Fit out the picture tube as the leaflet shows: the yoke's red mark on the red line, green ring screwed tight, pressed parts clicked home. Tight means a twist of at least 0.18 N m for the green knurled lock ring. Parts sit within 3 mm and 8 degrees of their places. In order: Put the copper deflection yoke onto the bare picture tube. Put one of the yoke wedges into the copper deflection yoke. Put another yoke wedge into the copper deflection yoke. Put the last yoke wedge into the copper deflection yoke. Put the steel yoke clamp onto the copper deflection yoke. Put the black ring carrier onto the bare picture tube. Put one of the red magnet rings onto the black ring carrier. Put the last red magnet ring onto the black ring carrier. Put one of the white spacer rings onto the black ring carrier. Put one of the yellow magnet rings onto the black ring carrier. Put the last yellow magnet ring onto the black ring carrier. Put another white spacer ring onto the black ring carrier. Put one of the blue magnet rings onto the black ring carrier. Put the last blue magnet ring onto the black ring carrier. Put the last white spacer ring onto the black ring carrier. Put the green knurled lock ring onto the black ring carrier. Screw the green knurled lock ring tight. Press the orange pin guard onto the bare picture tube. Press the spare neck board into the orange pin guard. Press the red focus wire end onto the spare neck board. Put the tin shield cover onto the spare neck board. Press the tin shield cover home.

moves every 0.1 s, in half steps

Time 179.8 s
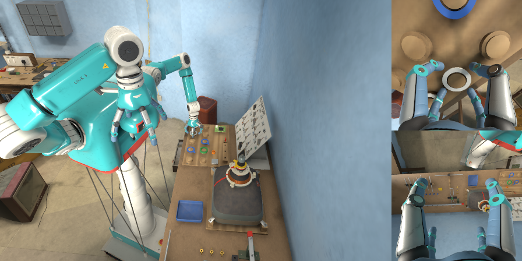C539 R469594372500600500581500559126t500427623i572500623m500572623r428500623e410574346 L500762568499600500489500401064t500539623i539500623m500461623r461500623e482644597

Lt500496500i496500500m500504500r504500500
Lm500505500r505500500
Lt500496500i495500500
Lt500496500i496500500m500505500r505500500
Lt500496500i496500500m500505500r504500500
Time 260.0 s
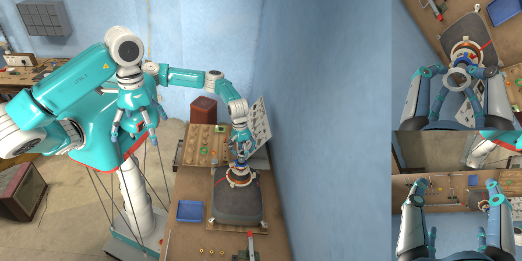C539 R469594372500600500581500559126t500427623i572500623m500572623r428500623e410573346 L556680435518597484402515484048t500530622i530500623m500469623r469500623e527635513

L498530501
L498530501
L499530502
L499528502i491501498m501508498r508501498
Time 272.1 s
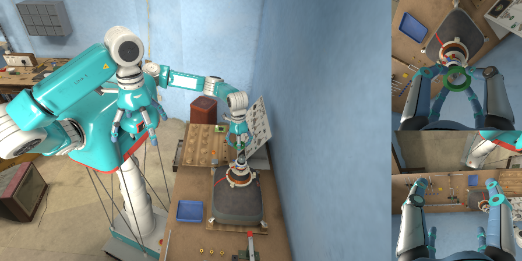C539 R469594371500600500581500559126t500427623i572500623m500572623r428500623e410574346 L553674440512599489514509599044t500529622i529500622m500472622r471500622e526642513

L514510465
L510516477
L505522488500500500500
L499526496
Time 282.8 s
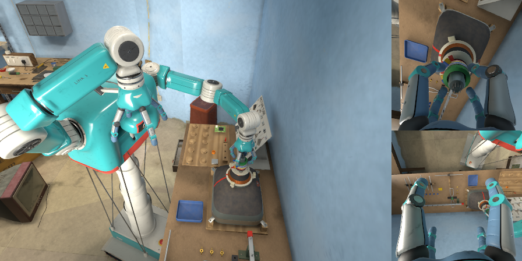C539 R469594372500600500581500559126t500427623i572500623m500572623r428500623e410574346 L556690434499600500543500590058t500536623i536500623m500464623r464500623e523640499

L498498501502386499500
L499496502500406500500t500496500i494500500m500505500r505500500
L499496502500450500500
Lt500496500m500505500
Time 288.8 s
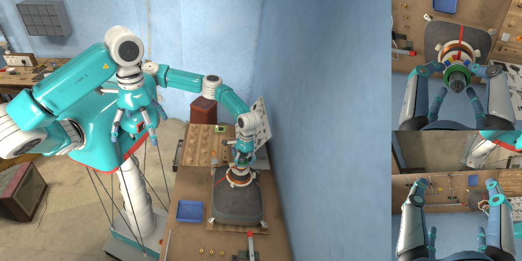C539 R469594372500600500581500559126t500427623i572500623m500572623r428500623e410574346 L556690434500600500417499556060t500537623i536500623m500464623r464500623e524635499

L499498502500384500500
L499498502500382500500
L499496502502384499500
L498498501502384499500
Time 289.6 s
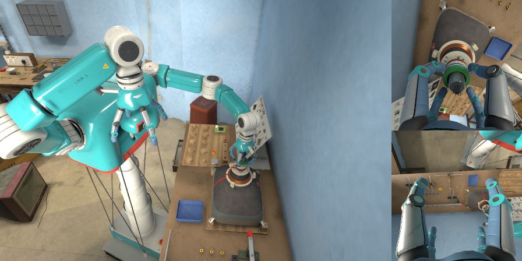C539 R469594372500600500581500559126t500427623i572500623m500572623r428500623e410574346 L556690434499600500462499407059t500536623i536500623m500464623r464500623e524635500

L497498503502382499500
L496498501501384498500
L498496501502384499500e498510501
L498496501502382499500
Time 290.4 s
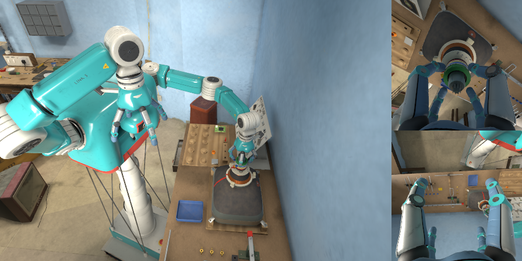C539 R469594372500600500581500559126t500427623i572500623m500572623r428500623e410574346 L555690434499600500598501482059t500536623i536500623m500464623r464500623e524637499

L498498501500382500500
L498496501502382499500
L498496501502382499500
L498498501502384499500
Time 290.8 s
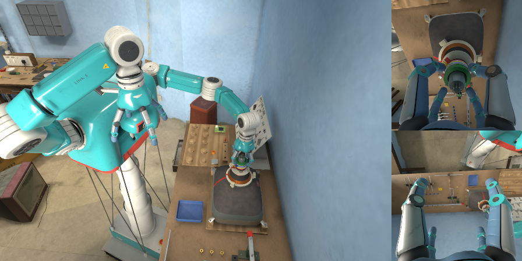C539 R469594372500600500581500559126t500427623i572500623m500572623r428500623e410574346 L555690434499600500575501566059t500536623i536500623m500464623r464500623e524637500

L501498502502384499500
L500498500502386499500
L498498501502396499500t500495500i495500500m500505500r505500500
L498496501500440500500
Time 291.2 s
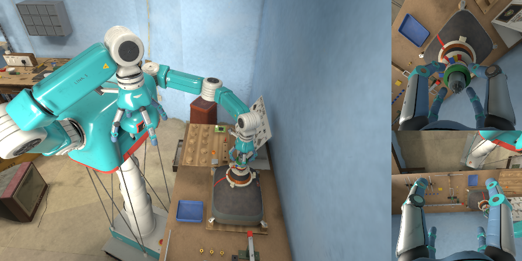C539 R469594372500600500581500559126t500427623i572500623m500572623r428500623e410574346 L556690434499600500501500600058t500536623i536500623m500464623r464500623e523638499

L498496501t500495500i495500500m500505500r505500500
L499498502500498500500t500495500i495500500m500505500r505500500
Lt500495500i495500500m500505500r505500500
Lt500498500i498500500m500501500r502500500
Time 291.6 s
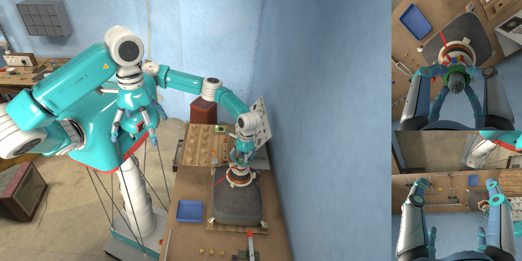C539 R469594372500600500581500559126t500427623i572500623m500572623r428500623e410574346 L556690434499600500493500600047t500530624i530500623m500470623r469500624e524638499

Lt500483493i476500490m500524490r525500490
L498498501t500470483i460500474m500540474r541500474
L498500501t500467480i457500469m500543469r544500468
L498514501t500475485i463500475m500536476r538500474
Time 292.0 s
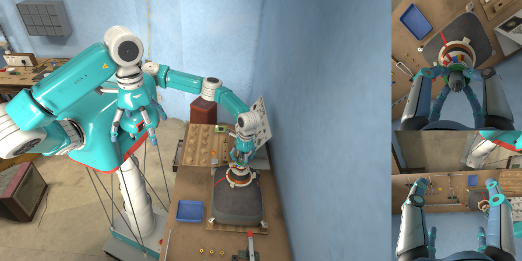C539 R468594372500600500581500559126t500427623i572500623m500572623r428500623e410574346 L556689434499600500493500600036t500524621i526500622m500475622r474500622e524637499

L498522501500506500500t500478488i466500479m500533480r534500479
L499524502500528500500t500480489i468500481m500531482r532500481
L499524502501556502500t500481490i470500483m500529483r531500482
L499524502501582502500t500482491i471500484m500528484r530500483
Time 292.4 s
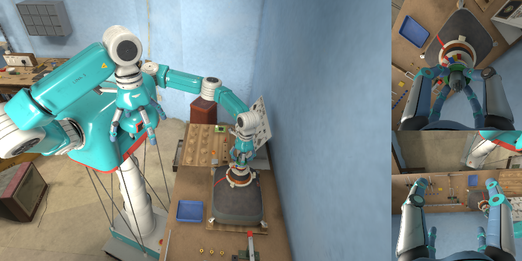C539 R468594372500600500581500559126t500427623i572500623m500572623r428500623e410574346 L555689434500600499522501598036t500524621i526500622m500475622r473500622e524637499

L499524502501598502500m500528485r529500484
L499524502501604502500i472500485m500527485
L499524502501606502500
L499524502500606500500t500483492m500527486r528500485
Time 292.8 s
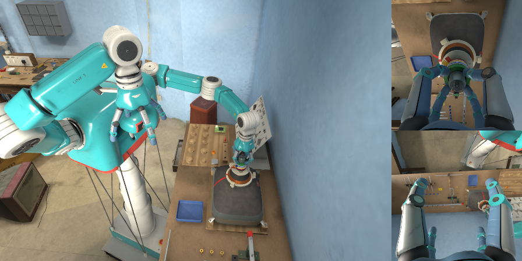C539 R468594372500600500581500559126t500427623i572500623m500572623r428500623e410574346 L555689434500600499584501554036t500524621i526500622m500475622r474500622e524636499

L499524502500608500500
L501524502501608502500i473500486
L501524502501606502500
L500524500501606502500
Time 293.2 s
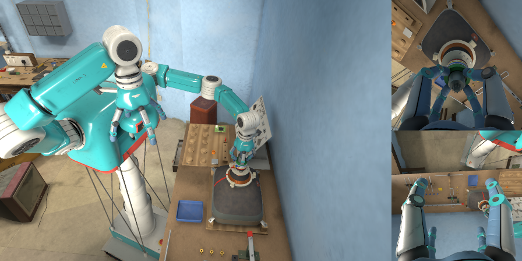C539 R468594372500600500581500559126t500427623i572500623m500572623r428500623e410574346 L555690434500600500597500477036t500524621i526500622m500475622r474500622e524636499

L500524500501606502500
L500524500499606502500
L500524500499606502500
L498524501501608502500e497518505
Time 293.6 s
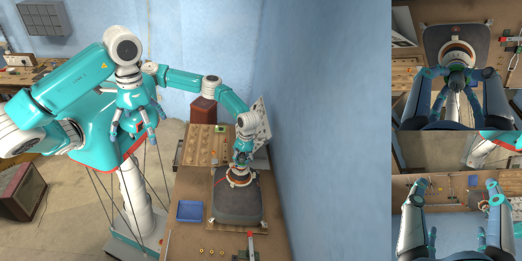C539 R468594372500600500581500559126t500427623i572500623m500572623r428500623e410574346 L556690434500600500552500415036t500524621i526500622m500475622r474500622e524635499

L498524501501604502500
L498524501499586502500
L498524501499566502500
L498524501501538502500
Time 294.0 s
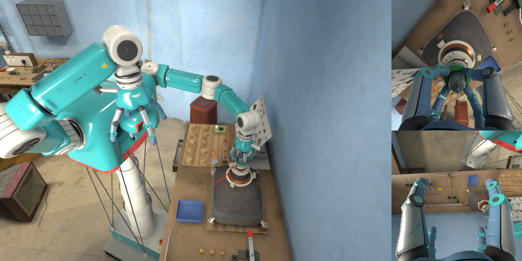C539 R468594372500600500581500559126t500427623i572500623m500572623r428500623e410574346 L556690434500600500497500400036t500524621i526500622m500475622r474500622e524636500

hold
hold
L498526501501506502500
L498530501501524502500
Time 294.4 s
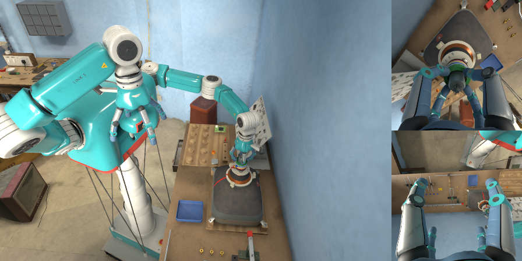C539 R468594372500600500581500559126t500427623i572500623m500572623r428500623e410574346 L556690434501600500491500400036t500524621i526500622m500475622r473500622e524635500

L498534501501544504500
L498536501501552504500
L498538501501554502500
L498540501501554502500i472500485m500527485r529500484
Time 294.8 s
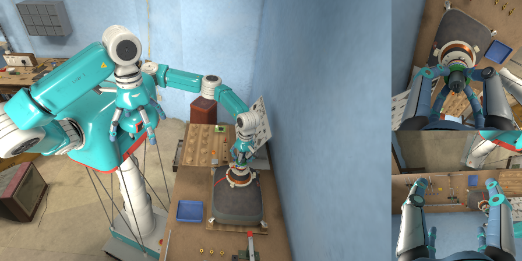C539 R468594372500600500581500559126t500427623i572500623m500572623r428500623e410574346 L556690434501600499455500411036t500524621i526500622m500475621r473500622e524635499

L498540501501554504500
L499540502501554504500
L499540502501554504500t500482491m500528485
L499542502503554503500i471500484r530500484
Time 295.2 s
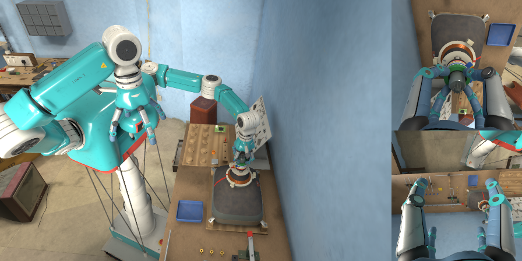C539 R468594372500600500581500559126t500427623i572500623m500572623r428500623e410574346 L556690434500600499423499436036t500524621i526500622m500474621r473500622e524635500

L499542502503554503500
L499542502501554504500
L499540502501552504500t500480490i469500483m500530483r532500482
L499540502502544501500i469500482
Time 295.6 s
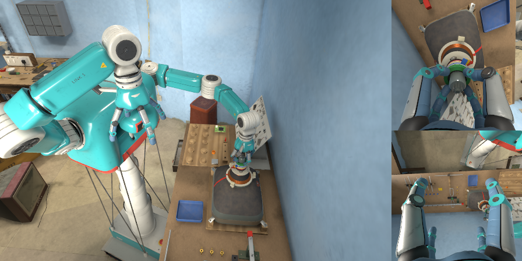C539 R468594372500600500581500559126t500427623i572500623m500572623r428500623e410574346 L556690434500600499405500469036t500524621i526500622m500475621r473500622e524635499

L499542502502536501500
L499542502501534504500
L499540502503534503500
L499540502503532503500
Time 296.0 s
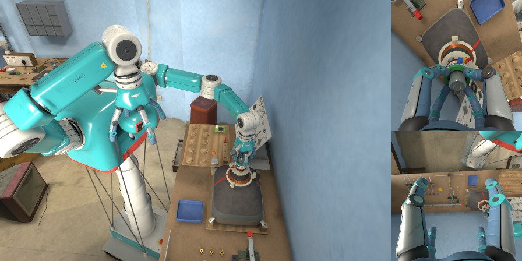C539 R468594372500600500581500559126t500427623i572500623m500572623r428500623e410574346 L556690434500600499400500493036t500524621i526500621m500475621r473500622e524635499

L499542502501532502500
L499542502501534502500
L499540502503534503500
L499540502503534503500m500531482r533500481
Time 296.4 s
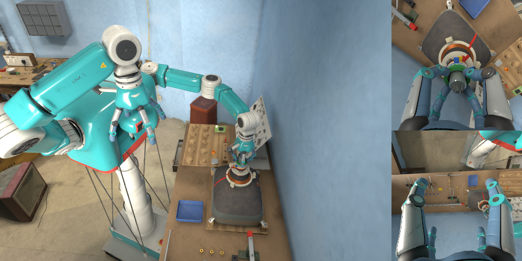C539 R468594372500600500581500559126t500427623i572500623m500572623r428500623e410574346 L556690434500600499401500517037t500524621i526500621m500475621r473500622e524635499

L499542502502534501500
L499542502502534501500
L499540502503532503500
L499542502503524503500
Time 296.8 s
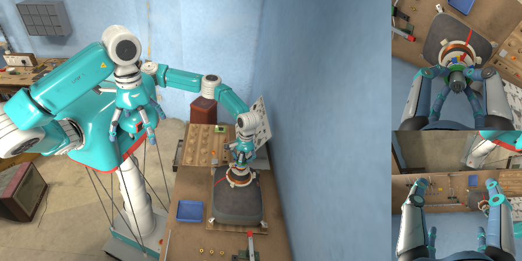C539 R468594372500600500581500559126t500427623i572500623m500572623r428500623e410574346 L556690434500600499407500538037t500524621i526500621m500475621r473500622e524634499

L499542502502516501500t500479489i468500481
L499542502502514501500
L499542502503514503500
L499542502503514503500
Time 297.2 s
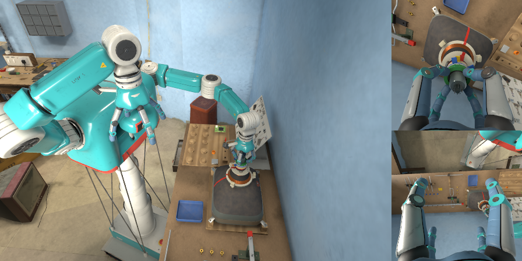C539 R468594372500600500581500559126t500427623i572500623m500572623r428500623e410574346 L556690434500600499411500546037t500524621i526500621m500475621r473500622e524634499

L499540502502512501500
L499542502502512501500
L499542502503512503500
L499542504503510503500i467500481m500532481r534500480
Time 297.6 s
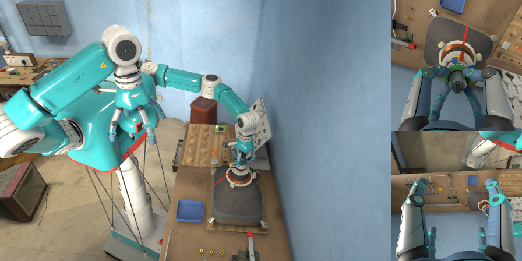C539 R468594372500600500581500559126t500427623i572500623m500572623r428500623e410574346 L556690434500600499414500552037t500524621i526500621m500475621r473500622e524634499

L499540504502510501500
L499542504502510501500
L499542504503510503500
hold
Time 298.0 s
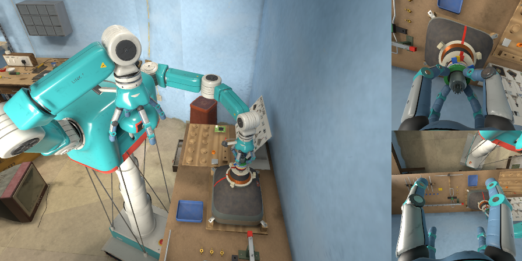C539 R468594372500600500581500559126t500427623i572500623m500572623r428500623e410574346 L556690434500600499417501556037t500524621i526500621m500475621r473500622e524634499

hold
hold
L502502501502502501500
L501502502
L499504502501494502500
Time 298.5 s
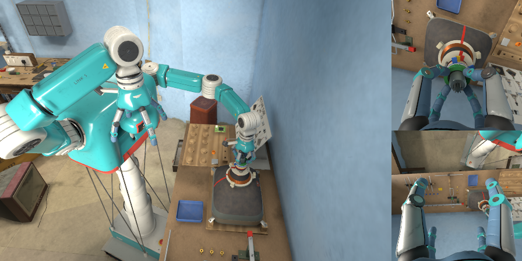C539 R469594371500600500581500559126t500427623i572500623m500572623r428500623e410574346 L556690434499600500418499557036t500524621i526500622m500475622r473500622e524634499

L497504503500484500500
L497504503500474500500i468500481m500531482r533500481
L499504502500468500500
L501504502502466501500t500480490i469500482m500530483r532500482
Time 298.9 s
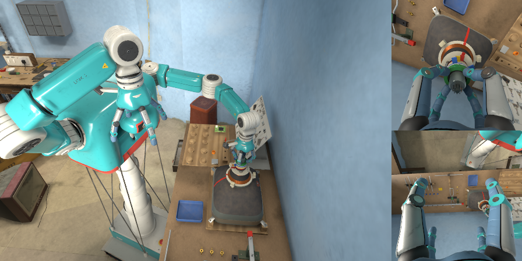C539 R469594372500600500581500559126t500427623i572500623m500572623r428500623e410574346 L556690434500600499409500541036t500524621i526500622m500475622r473500622e524634500

L499504502502466501500
L499504502502470499500
L499504502500478500500
L499504502501488502500
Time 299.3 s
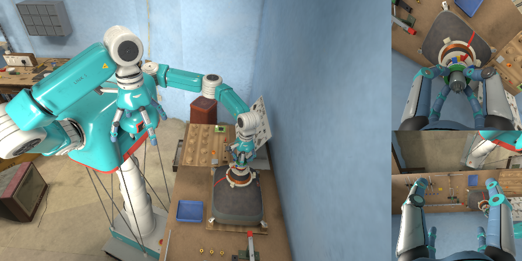C539 R468594372500600500581500559126t500427623i572500623m500572623r428500623e410574346 L556690434500600499402500521036t500524621i526500622m500475622r474500622e524634500

Lt500481490i470500483m500529483r531500482
hold
hold
L498498501500500500500
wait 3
Lm500529484r531500483
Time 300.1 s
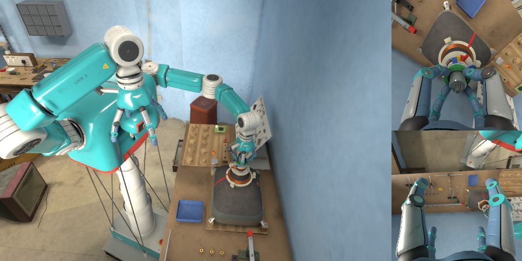C539 R469594372500600500581500559126t500427623i572500623m500572623r428500623e410574346 L556690434499600499402500519036t500524621i526500622m500475622r473500622e524634500

Lt500486493i476500488m500523488r525500487
Lt500498499i492500497m500507497r509500497
Lt500509502i507500501m500492501r494500501
Lt500512502i511500501m500489501r490500501
Lt500513502i513500502m500487502r488500501
Lt500507501i509500501m500492501r490500501
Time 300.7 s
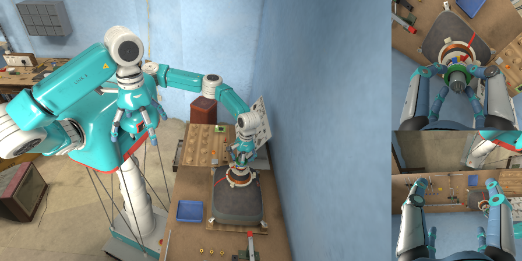C539 R469594372500600500581500559126t500427623i572500623m500572623r428500623e410574346 L556690434499600499402499519055t500535623i533500623m500467623r467500623e524634500

Lt500502500i503500500r496500500
L499494502t500502500i502500500m500497500r497500500
L499478502m500498500r499500500
L499456504
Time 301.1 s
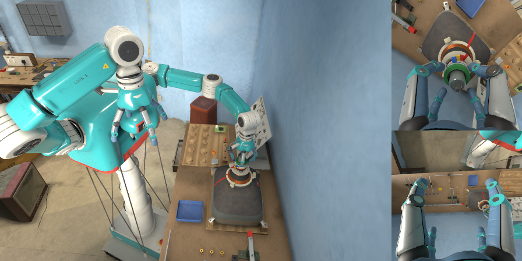C539 R469594372500600500581500559126t500427623i572500623m500572623r428500623e410574346 L556688434499600499402499519062t500538623i538500623m500462623r462500623e524633500

L492444525
L483444554t500497500i497500500m500502500r502500500
L477470585500498500500t500489500i489500500m500511500r511500500
L470508605t500488500i488500500m500512500r512500500
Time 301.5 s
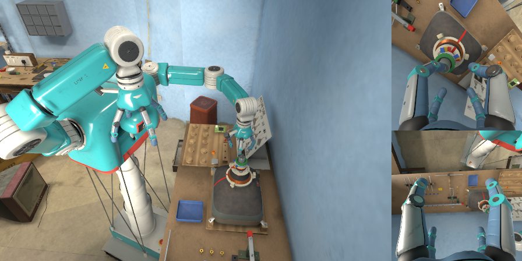C539 R469594371500600500581500559126t500427623i572500623m500572623r428500623e410574346 L553679445500600499402500519058t500535623i535500623m500464623r464500623e527628514

L470546605t500489500i489500500m500512500r512500500
L473572594t500492497i487500496m500512496r512500496
L474584590t500498500i498500500m500501500r502500500
L473584588t500492497i489500496m500511496r511500496
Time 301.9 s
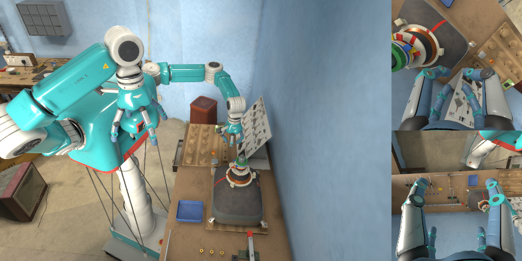C539 R469594372500600500581500559126t500427623i572500623m500572623r428500623e410574346 L547693467500600499402500519033t500523622i522500621m500477621r477500621e527634537

L472584590t500482492i476500488m500524488r524500488
L473582588t500499500i498500500m500502500r502500500
L473584588t500507503i509500504m500492504r492500504
L475586587
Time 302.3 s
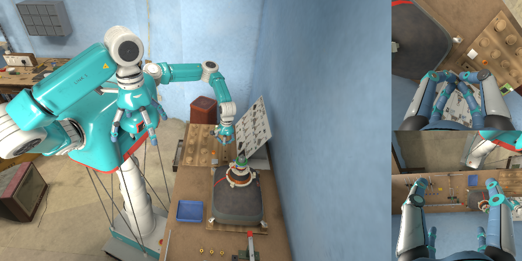C539 R469594372500600500581500559126t500427623i572500623m500572623r428500623e410574346 L542712486499600499402499519020t500518621i514500620m500485619r485500620e522641554

L475584587
L474584590r496500501
L474582590
L475584587
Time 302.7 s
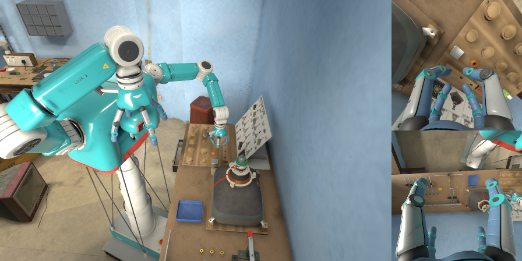C539 R469594372500600500581500559126t500427623i572500623m500572623r428500623e410574346 L536732506499600499402499519035t500524623i524500623m500476623r476500623e514646568

L478586580
L480588567
L486578543
L492560519
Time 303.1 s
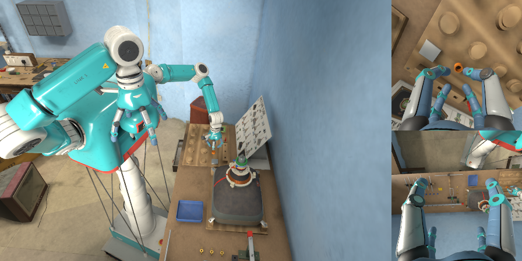C539 R469594372500600500581500559126t500427623i572500623m500572623r428500623e410574346 L532751520499600499402499519035t500524623i524500623m500476623r476500623e509653573

L499532504
L500510500
hold
hold
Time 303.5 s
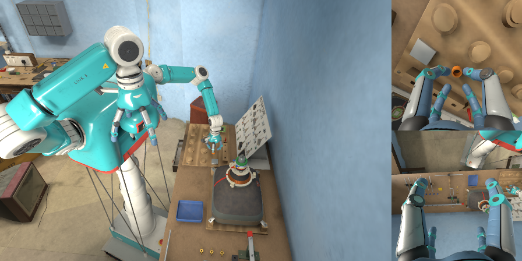C539 R469594372500600500581500559126t500427623i572500623m500572623r428500623e410574346 L532755521499600499402499518035t500524623i524500623m500476623r476500623e509656572

L498514501
L500530500
L501532502502502499500
L501524502
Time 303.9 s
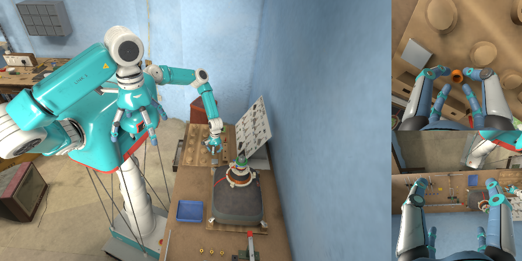C539 R469594372500600500581500559126t500427623i572500623m500572623r428500623e410574346 L533762521499600500402499519035t500524623i524500623m500476623r476500623e509659570

L498512501500500500500
L498502501
hold
Lt500496500i495500500m500504500r504500500
Lt500495500m500505500r505500500
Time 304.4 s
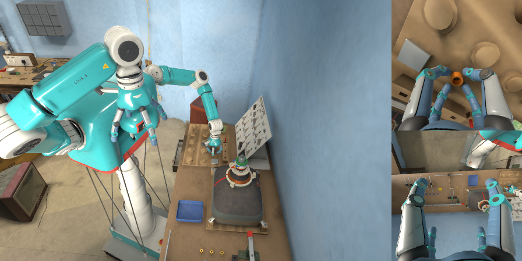C539 R469594372500600500581500559126t500427623i572500623m500572623r428500623e410574346 L533763521499600500402499519032t500523623i523500624m500477623r477500623e508661569

Li494500500m500505500r505500500
Lt500495500i494500500m500505500r505500500
Lt500495500i494500500m500505500r505500500
Lt500497500i497500500m500503500r503500500
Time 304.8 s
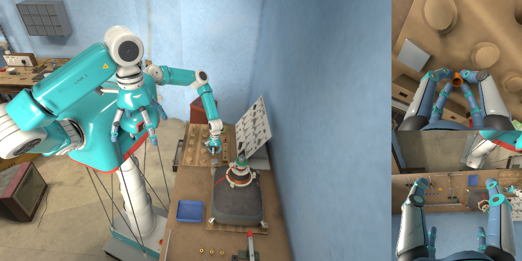C539 R469594372500600500581500559126t500427623i572500623m500572623r428500623e410574346 L533763521499600500402499519021t500517623i517500624m500482623r482500623e508661569

Lt500495498i491500496m500509497r509500497
Lt500489494i483500490m500517491r517500491
Lt500484490i476500484m500524485r524500485
Lt500485491i477500486
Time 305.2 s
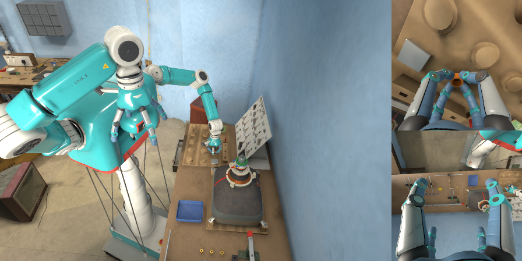C539 R469594372500600500581500559126t500427623i572500623m500572623r428500623e410574346 L533763521499600500402499519017t500515622i514500622m500485622r484500622e508661569

Li478500487m500522487
Lt500486492r522500487
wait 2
L500476500500494500500
L499448498500486500500
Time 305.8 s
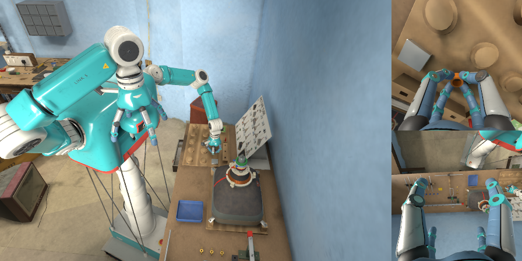C539 R469594372500600500581500559126t500427623i572500623m500572623r428500623e410574346 L533761521499600500402499517016t500515622i514500622m500485622r485500622e508660570

L501420496500470500500
L503400487500454500500
L511396462500444500500
L516400436500440500500
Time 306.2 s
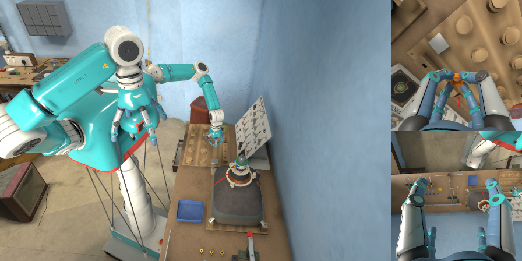C539 R469594372500600500581500559126t500427623i572500623m500572623r428500623e410574346 L534741516499600500401499486016t500515622i514500622m500485622r485500622e509650574

L521406422502438499500e532480463
L521408416502438499500e535484454
L523408413500438500500e537484445
L521408416500438500500
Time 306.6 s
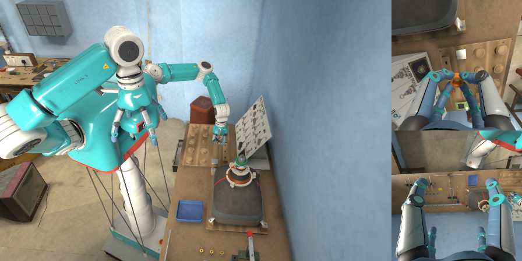C539 R469594372500600500581500559126t500427623i572500623m500572623r428500623e410574346 L539721498499600500418500442016t500515622i514500622m500485622r485500622e517645564

L523406415500438500500
L523408413500438500500
L523408413500438500500
L521408414500438500500
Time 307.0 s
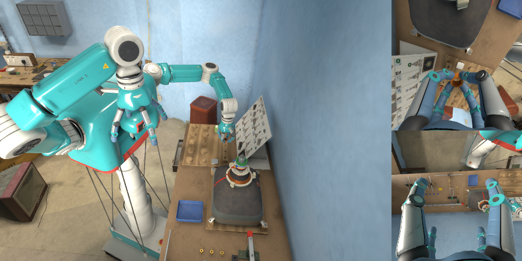C539 R469594372500600500581500559126t500427623i572500623m500572623r428500623e410574346 L544701479499600500453500411016t500515622i514500622m500485622r485500622e524641549

L521406414500438500500
L521410416502438499500
L524414411502438499500
L523426407500440500500
